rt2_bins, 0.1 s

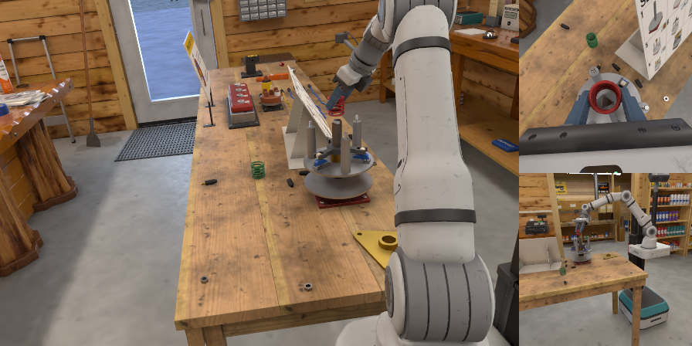R -40 -679 287, 35 -45 -82, -79 -61 0, 45. Base. Camera 314 368 638, -11 -89 -45, -98 16 -9

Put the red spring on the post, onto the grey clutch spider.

0 128 129 127 128 128 127 173 128 128 128
